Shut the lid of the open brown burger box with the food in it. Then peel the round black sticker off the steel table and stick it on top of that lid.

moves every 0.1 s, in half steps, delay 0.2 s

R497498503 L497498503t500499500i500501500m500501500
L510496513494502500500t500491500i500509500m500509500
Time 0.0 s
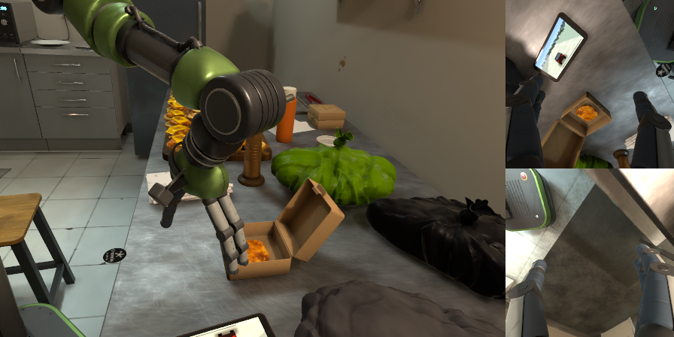C526 R421584260500600500581500441126t500425646i512574647m488574647e369498298 L486584350500600500419500559126t500575645i512426647m488426647e434498387

L527494530484502498500t500488500i500512500m500512500
L550488557470506494500t500489500i500511500m500511500
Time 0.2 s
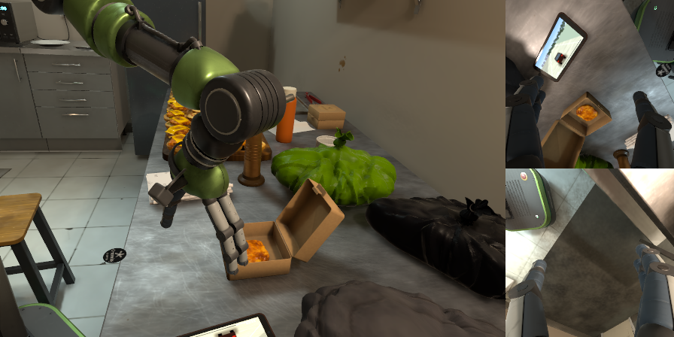C526 R421584260500600500581500441126t500425646i512574647m488574647e369498298 L486584350500600500419500559126t500572646i512429647m488429647e434498388

L565480585458508492500t500489500i500511500m500511500
L570466609451512487500t500489500i500511500m500511500
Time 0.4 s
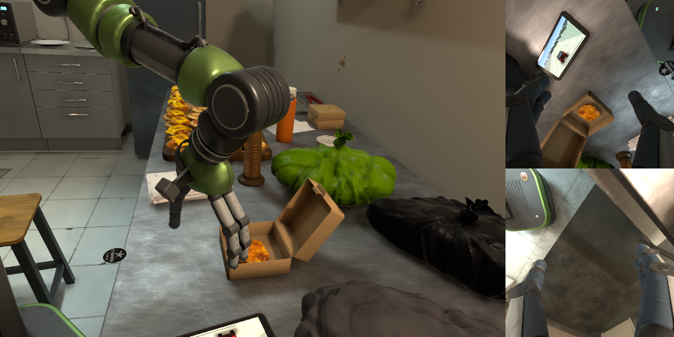C526 R421584260500600500581500441126t500425646i512574647m488574647e369498298 L491584354501599490420507560106t500562646i512439647m488439647e434501392

R497496503 L566452624447514481500t500489500i500511500m500511500
L553438634449516473500t500489500i500511500m500511500
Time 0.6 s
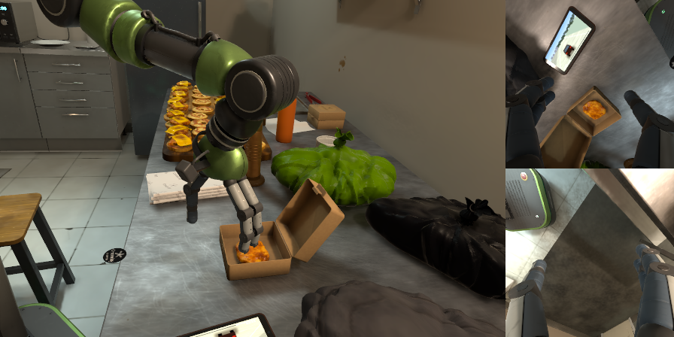C526 R421584260500600500581500441126t500425646i512574647m488574647e369498298 L496582360503598480422515561095t500557646i512444647m488444647e432505400

L541424638451514467500t500500499i500500499m500500499
L528414637456514460500t500491500i500507500m500507500
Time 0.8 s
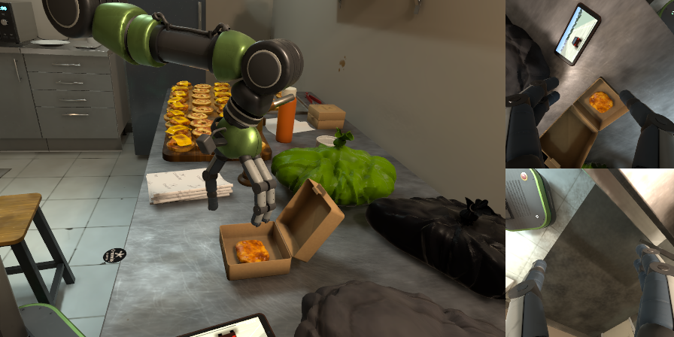C526 R421584261500600500581500441126t500425646i512574647m488574647e369498298 L501577370508593465426529561082t500550646i512451647m488451647e429510409

L518406635460512456500t500496500i500504500m500504500
L510402634466510451500t500495500i500505500m500505500
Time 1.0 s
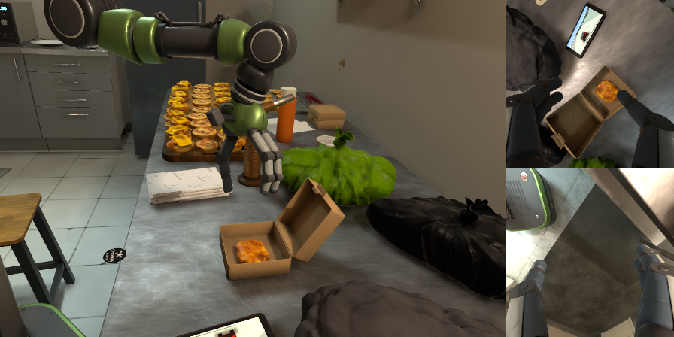C526 R421584261500600500581500441126t500425646i512574647m488574647e369498298 L505571381515587452432544558080t500549646i512452647m488452647e424514417

L503398631469508449500t500491499i500507500m500507500
L500400623475506449500t500480497i500515499m500515499
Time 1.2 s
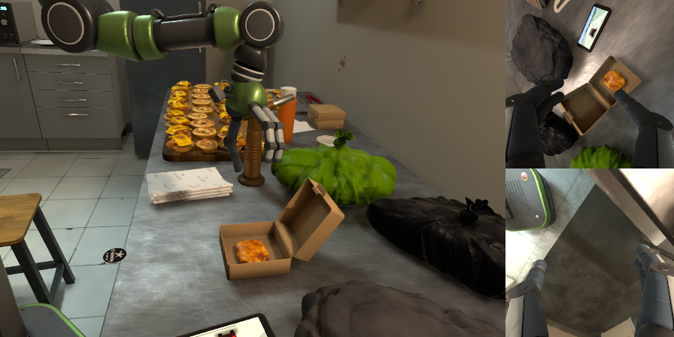C526 R421584261500600500581500441126t500425646i512574647m488574647e369498298 L506563392524578443440558555072t500545646i512456647m488456647e418518423

L495408613481504451500t500501500i500499500m500499500
L493422592487502458500i500495500m500495500
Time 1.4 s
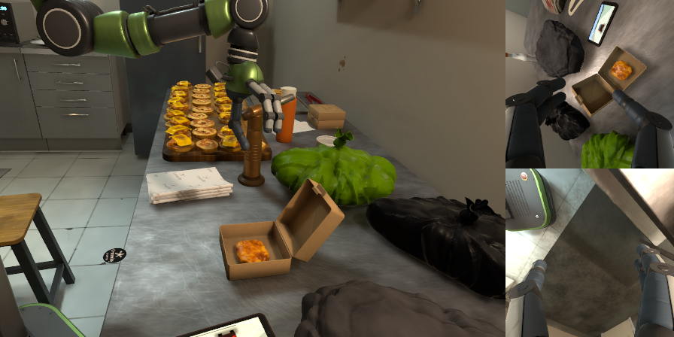C526 R421584261500600500581500441126t500425646i512574647m488574647e369498298 L507554402533569436450571551057t500536645i512462647m488462647e412520427

L493440571492500467500i500493500m500493500
L495458545496500477500
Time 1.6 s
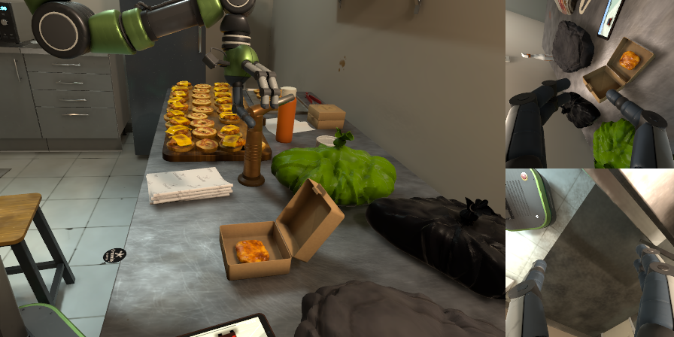C526 R421584261500600500581500441126t500425646i512574647m488574647e369498298 L507547411541561433460579548062t500539645i512460647m488460647e408521430

L497476524
hold
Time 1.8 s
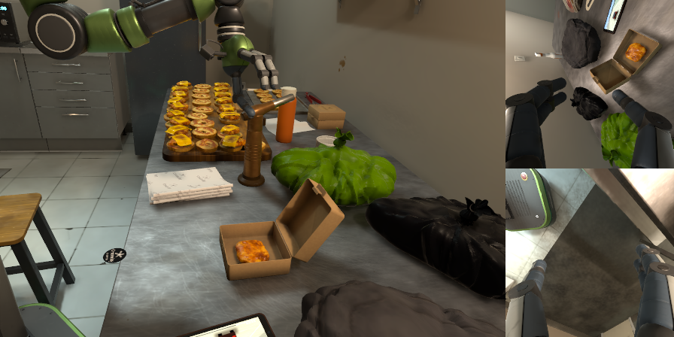C526 R421584261500600500581500441126t500425646i512574647m488574647e369498298 L507543415546557432467582546068t500543645i512458646m488458646e405522431

hold
hold
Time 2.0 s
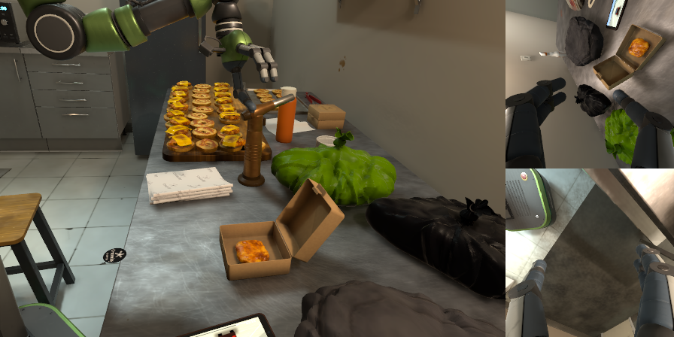C526 R421584261500600500581500441126t500425646i512574647m488574647e370498298 L507542416547556432468583546069t500544645i512457646m488457646e405522431

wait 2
L496498500
L494496500
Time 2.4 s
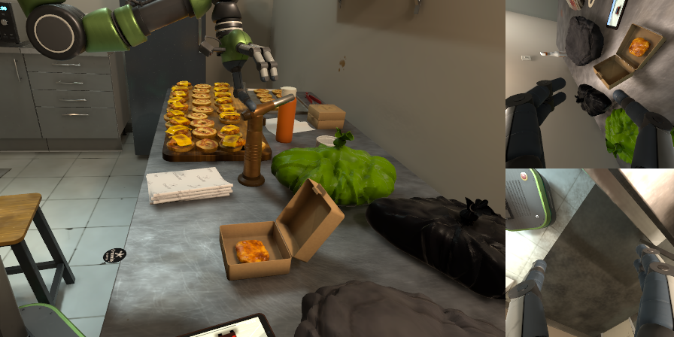C526 R421584261500600500581500441126t500425646i512574647m488574647e369498298 L507542416547556432468583546069t500544645i512457646m488457646e405522431

hold
hold
hold
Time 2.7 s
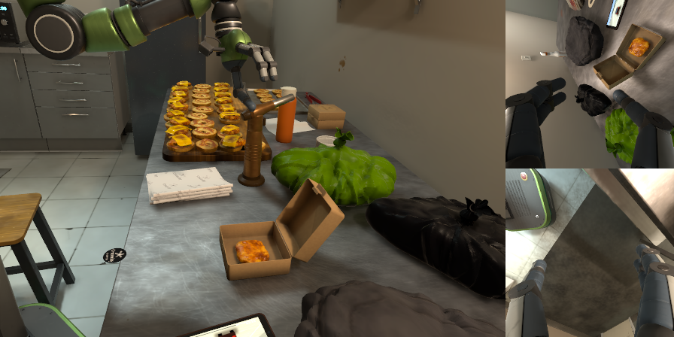C526 R421584261500600500581500441126t500425646i512574647m488574647e369498298 L507542416547556432468583546069t500544645i512457646m488457646e405522431

hold
R497502501 L497504501
R497512501e503510497 L497514501e502514501
R497530501e503528497 L497530501e502532501
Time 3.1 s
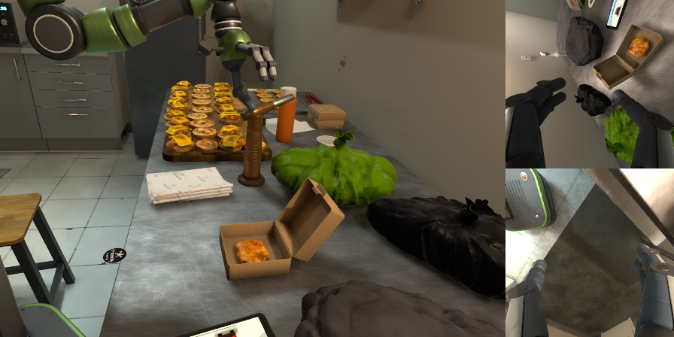C526 R421584261500600500581500441126t500425646i512574647m488574647e369498298 L507542416547556432468583546069t500544645i512457646m488457646e405522431

R497548501e503544497 L498548499e503548499
R497562501e509546495 L498562499e500556500
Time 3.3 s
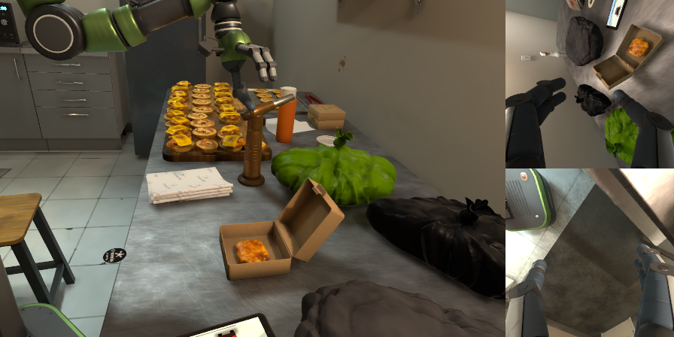C526 R421585261500600500581500441126t500425646i512574647m488574647e370499298 L507543416547556432468583546069t500544645i512457646m488457646e404524431

R498568499e510544491 L498566499e498558499
R496564500e507548494 L498562499e500558500
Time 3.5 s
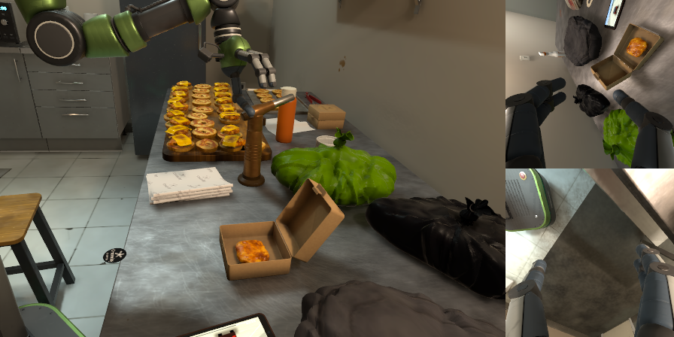C526 R421590261500600500581500441126t500425646i512574647m488574647e370503298 L507548416547556432468583546069t500544645i512457646m488457646e404528431

R496556500e503552497 L497556501e500556500
R496554500e503550497 L496556500e502556501
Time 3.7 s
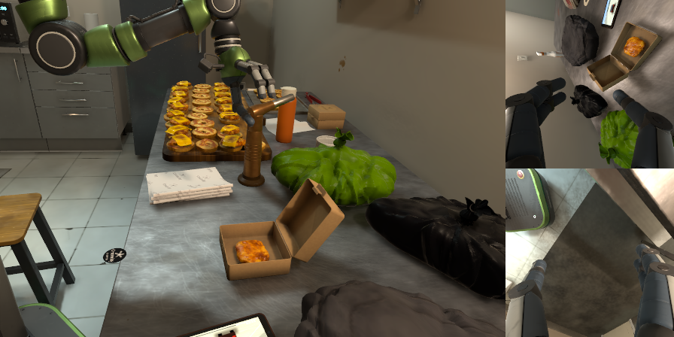C526 R421595261500600500581500441126t500425646i512574647m488574647e370507297 L507553416547556432468583546069t500544645i512457646m488457646e404533431

R497552501e503552497 L496552500e502556501
R497554501e503552497 L496554498e502556501
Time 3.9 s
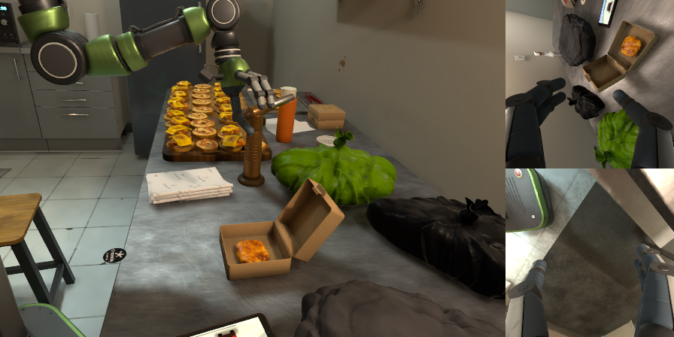C526 R421600261500600500581500441126t500425646i512574647m488574647e370512297 L507558416547556432468583546069t500544645i512457646m488457646e404538431

R497552501e503554499 L498552499e503556499
R497552501e503554499 L498552499e504556500
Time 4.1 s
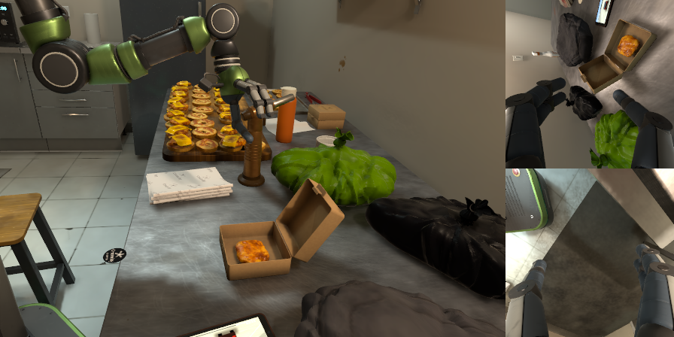C526 R421605261500600500581500441126t500425646i512574647m488574647e370517297 L506563416547556432468583546069t500544645i512457646m488457646e404542431

R497544501e497560501 L497544501e506556500
R497530501e497548503 L497530501e506542500
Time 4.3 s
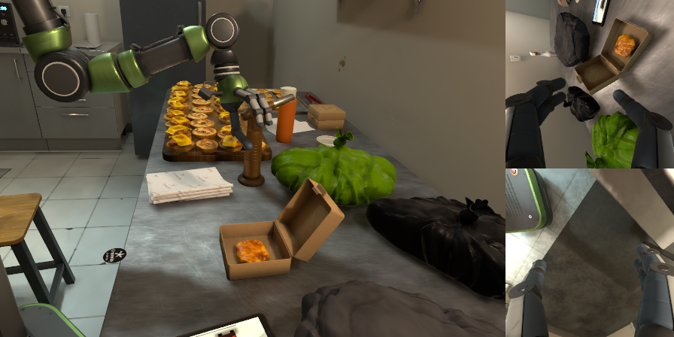C526 R421609261500600500581500441126t500425646i512574647m488574647e370521297 L507567416547556432468583546069t500544645i512457646m488457646e404547431

hold
hold
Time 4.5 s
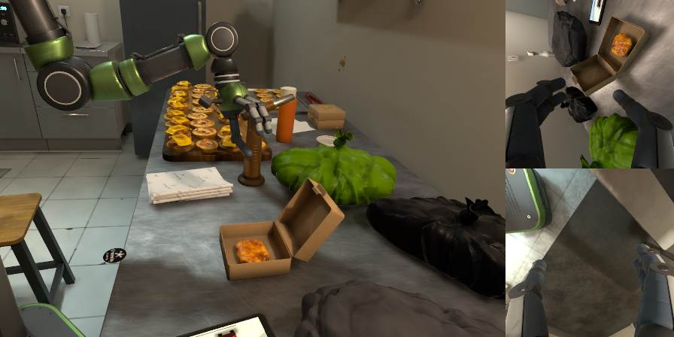C526 R421613261500600500581500441126t500425646i512574647m488574647e370526298 L506571416547556432468583546069t500544645i512457646m488457646e404551431

hold
hold
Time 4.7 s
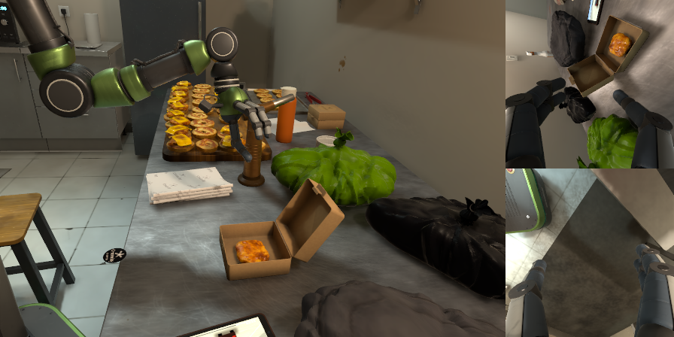C526 R421614261500600500581500441126t500425646i512574647m488574647e369528298 L507572416547556432468583546069t500544645i512457646m488457646e405552431

L525510497
L557520493502502501500
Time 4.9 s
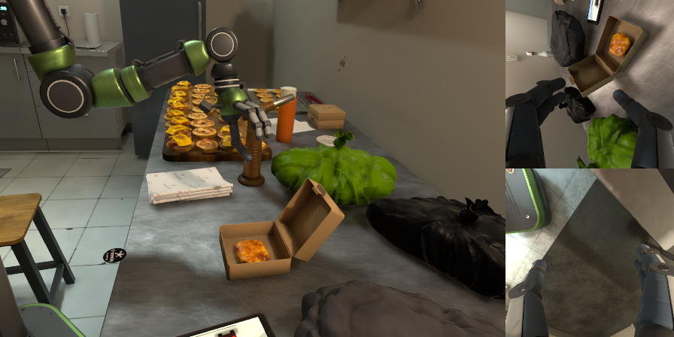C526 R421614261500600500581500441126t500425646i512574647m488574647e369528298 L507572416547556432468583546069t500544645i512457646m488457646e405552431

L591532489503502503500
L610540489505502504500
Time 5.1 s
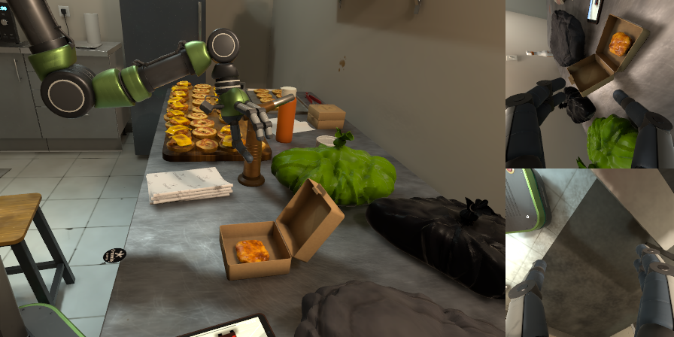C526 R421614261500600500581500441126t500425646i512574647m488574647e370528298 L510573416547556432468583546069t500544645i512457646m488457646e407551431

L621544489505502504500
L626544489506504502500
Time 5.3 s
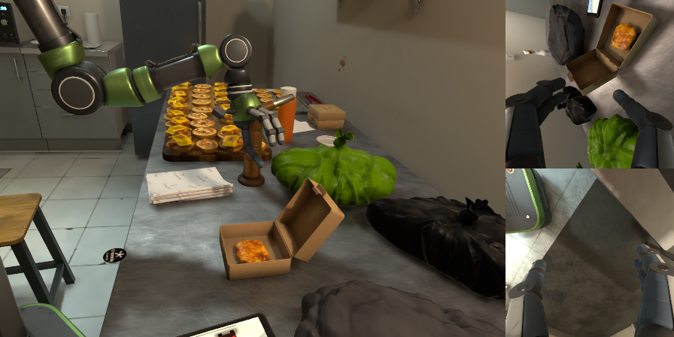C526 R421614261500600500581500441126t500425646i512574647m488574647e370528298 L518577415545557432468582547069t500544645i512457646m488457646e415549432

L626544489506504502500
L625542484
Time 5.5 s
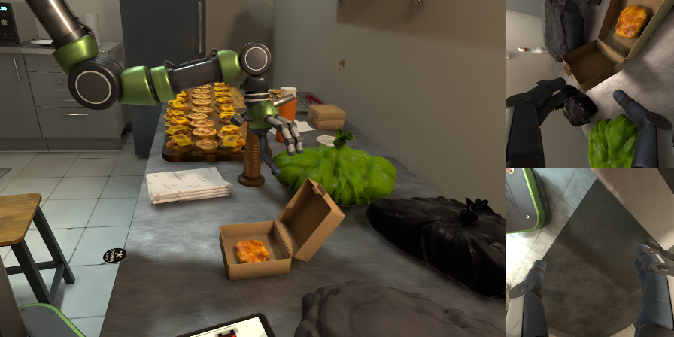C526 R421614261500600500581500441126t500425646i512574647m488574647e370528298 L532582414544559432467581549069t500544645i512457646m488457646e425544432

L613538471506502502500
L597532453
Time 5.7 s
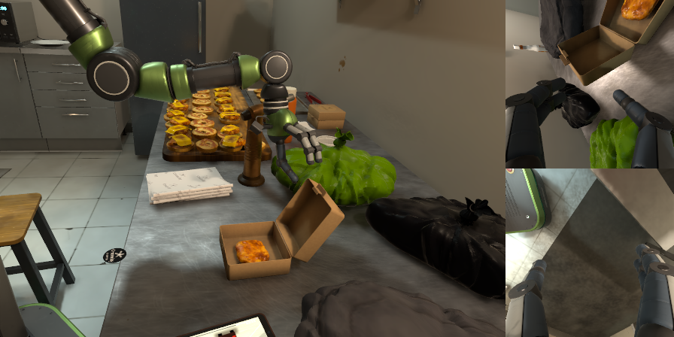C526 R421614261500600500581500441126t500425646i512574647m488574647e369528298 L539584413543560432468580550069t500544645i512457646m488457646e435538432

L564518429
L528502416
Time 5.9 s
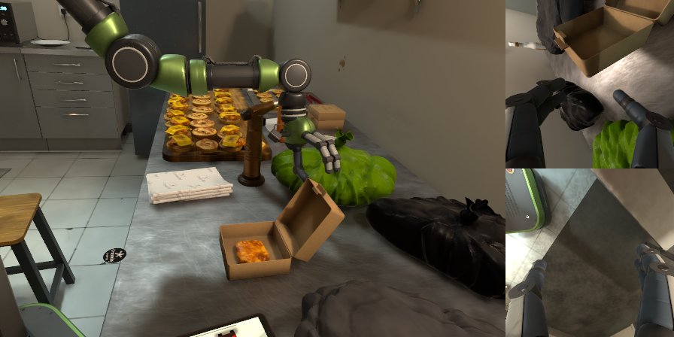C526 R421614261500600500581500441126t500425646i512574647m488574647e369528298 L548588410542561432467580551069t500544645i512457646m488457646e444530432

L484478427
L450454447
